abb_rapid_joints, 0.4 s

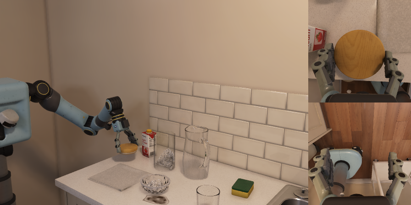R joints 29 0 87 0 -114 0, 515 -241 810, 0 0 -100, 0 -100 0, 104. L joints 25 44 111 45 -106 16, 502 422 975, 38 1 -93, 2 -100 0, 93. Torso joints 429. Camera 1573 -613 1537, -64 74 -22, 76 65 -1
T_ROB_R: MoveAbsJ [29.3,0.0,87.3,0.0,-114.0,0.0], vmax, fine, tool0;
T_ROB_R: g_MoveTo 104.0;
T_ROB_L: MoveAbsJ [25.3,43.6,110.7,45.2,-105.6,15.5], vmax, fine, tool0;
T_ROB_L: g_MoveTo 93.4;
Set_torso [428.9];

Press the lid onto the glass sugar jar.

T_ROB_L: MoveAbsJ [35.9,38.2,111.6,37.5,-106.3,16.5], vmax, fine, tool0;
T_ROB_L: g_MoveTo 84.3;
